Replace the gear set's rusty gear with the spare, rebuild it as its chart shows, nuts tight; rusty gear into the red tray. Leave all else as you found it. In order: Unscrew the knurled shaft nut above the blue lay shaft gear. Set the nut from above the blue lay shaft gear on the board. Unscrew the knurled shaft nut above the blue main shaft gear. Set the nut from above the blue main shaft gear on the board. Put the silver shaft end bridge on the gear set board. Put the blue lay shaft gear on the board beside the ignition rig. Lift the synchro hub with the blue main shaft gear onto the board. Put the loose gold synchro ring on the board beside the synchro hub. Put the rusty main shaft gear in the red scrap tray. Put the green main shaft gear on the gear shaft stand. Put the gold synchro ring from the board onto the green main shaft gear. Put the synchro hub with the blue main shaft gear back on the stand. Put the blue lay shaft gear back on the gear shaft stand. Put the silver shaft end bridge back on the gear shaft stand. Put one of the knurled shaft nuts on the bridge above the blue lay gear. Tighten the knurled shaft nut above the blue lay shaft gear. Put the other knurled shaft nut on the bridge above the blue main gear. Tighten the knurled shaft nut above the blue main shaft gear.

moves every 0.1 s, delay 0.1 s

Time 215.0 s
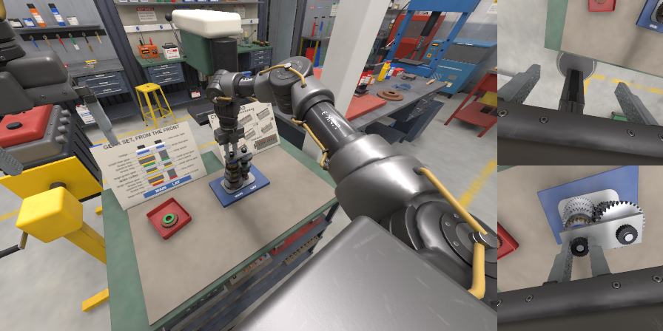C543 R482624400500600500590500545024e528539361 L432545303500600500582500558110e430468231 E465543

R500501500500563500500e499501500
R500501500500563500500e500500500
R500501500500564500500e500499500
R500501500500565500500e500501500
R500501500500564500500e500501500
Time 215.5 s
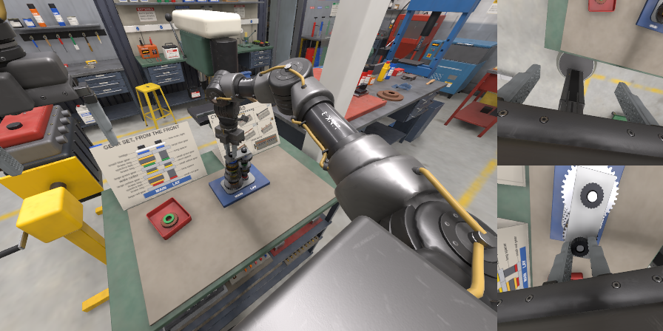C543 R482625400500600500579500438024e528540361 L432546303500600500582500558110e430468231 E465543

R500501500500564500500e500501500
R500501500500564500500e500499500
R500501500500564500500e500500500
R500501500500564500500e500501500
R500501500500563500500e500501500
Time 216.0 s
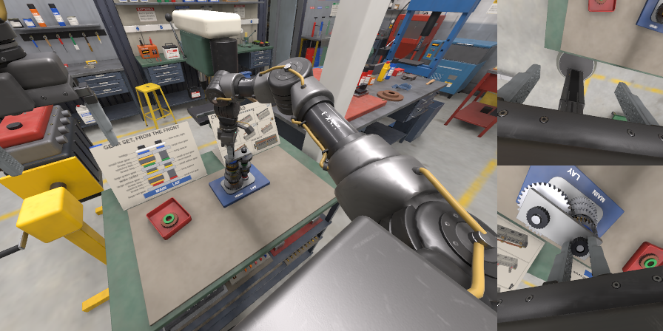C543 R482625400500600500478500402024e527540361 L432546303500600500582500558110e430468231 E465543

R500501500500563500500e500501500
R500501500500564500500e500501500
R500501500500564500500
R500501500500560500510
R500501500500539500500
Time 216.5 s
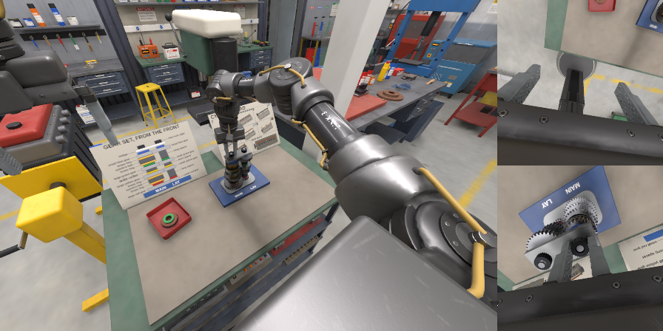C543 R482624400500600500403500477024e528540361 L432545303500600500582500558110e430468231 E465543

R500501500500516500500
R500500500500503500500
R500499499500496500500
R500499499500475500500
R500499500500452500500e499488498
